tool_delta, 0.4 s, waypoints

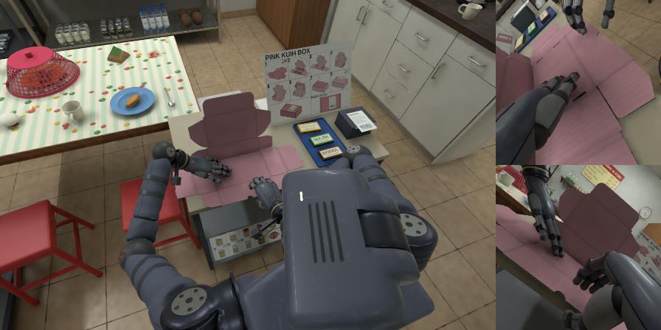R 49 798 465, -24 84 49, -37 -54 75, 39, tips 15 20 124, 21 74 125, 4 74 126, -12 75 122, -27 76 109. L -148 826 533, -2 100 0, -95 -2 -30, 31, tips 56 -104 74, 26 -143 97, 4 -155 99, -17 -143 100, -40 -123 85. Base. Camera 1596, 2 80 60, 100 -3 0

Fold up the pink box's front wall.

R498500514500500500501t500499500i500500500m500500500r500500500l500500500 L501499512498501500499t500500500i500500500m500502504r499497495l500500500 B500500500
